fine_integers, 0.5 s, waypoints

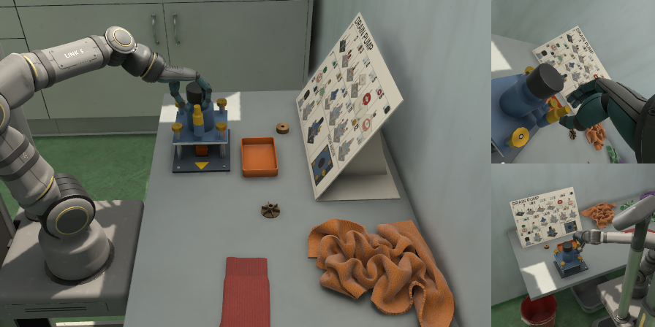R 316 238 175, 27 -6 -96, 95 19 25, 28, tips 12 19 104, 19 60 106, 3 59 106. Base. Camera 410 -754 809, 1 77 -63, 100 -3 -1
31602,23774,17455,18431,22216,1802,2765,1212,1920,10446,1908,5971,10552,345,5921,10552,0,0,0

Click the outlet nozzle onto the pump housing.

30332,21395,23064,18433,22192,1813,3981,1306,1308,10426,1842,6602,10552,350,6478,10551,0,1,-1
